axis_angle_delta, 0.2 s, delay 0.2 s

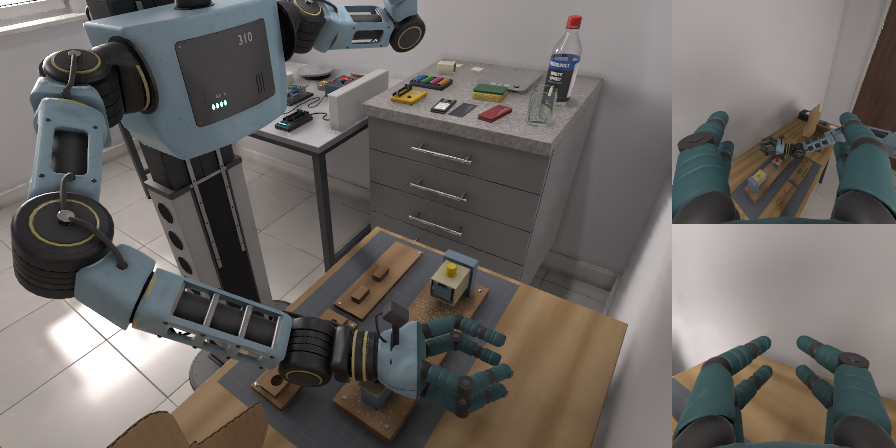R 685 -153 100, 87 49 2, 49 -87 0, 26, tips 18 -21 131, 19 21 131, -19 21 131, -19 -21 131. L 340 118 515, 60 -79 -9, -80 -61 3, 112, tips 19 66 131, 19 -66 131, -19 -66 131, -19 66 131. Base. Camera 748 -482 534, -53 61 -59, 79 61 -7

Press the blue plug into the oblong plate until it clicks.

right position: 0.0 0.0 -1.3; rotation: 0.47 -0.88 0.00 3.8; gripper: 2.6; thumb: 0.0 -0.1 0.0; index: 0.0 0.1 0.0; middle: 0.0 0.0 0.0; ring: 0.0 0.0 0.0
left position: 0.2 0.0 -0.1; rotation: 0.68 0.73 -0.07 0.1
base: 0.0 0.0 0.0
